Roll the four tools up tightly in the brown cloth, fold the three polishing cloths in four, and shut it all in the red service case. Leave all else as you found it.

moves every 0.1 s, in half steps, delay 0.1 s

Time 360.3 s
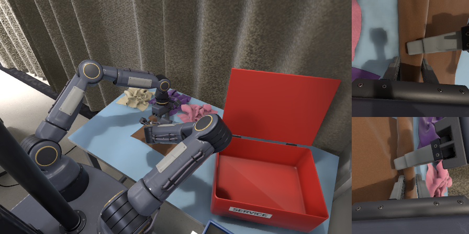C546 R493711437522565573542426553023e528626356 L487714442501596473439479424043e417628434

hold
L498500498500500500497
hold
L497500496500500500497
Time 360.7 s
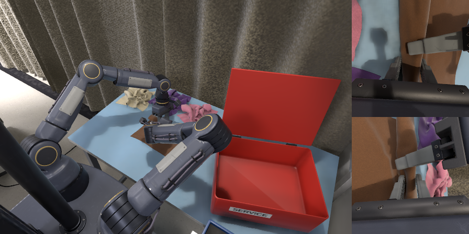C546 R493711437522565573542426553023e528626356 L487714442501596473439479424038e417628434

hold
L497498496500500500497
hold
L498500498500500500497
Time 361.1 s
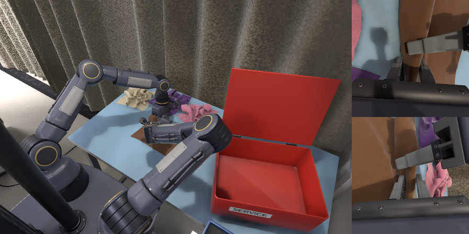C546 R493711437522565573542426553023e528625356 L487714442501596473439480423034e417628434

L497500496
L497498496500500500497
hold
L500498498500500500497
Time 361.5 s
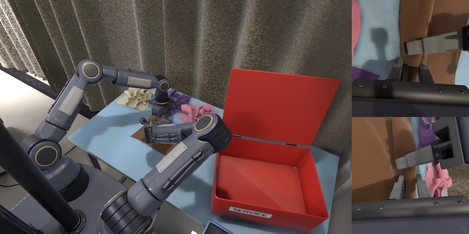C546 R493711437522565573542426553024e528625356 L486714442501596474439480423030e417628434

hold
hold
L497498496498502500500
hold
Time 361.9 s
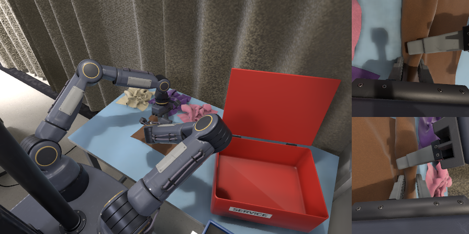C546 R493711437522565573542426553024e528625356 L487714442502596474439480423029e417628434

hold
hold
hold
hold
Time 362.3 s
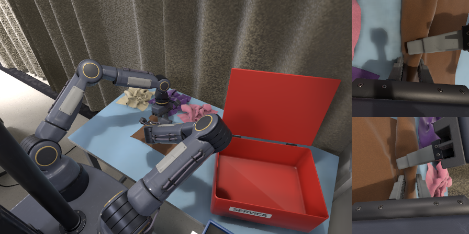C546 R493711437522565573542427553024e528625356 L486714442501596473439480423029e417628434

hold
hold
hold
hold
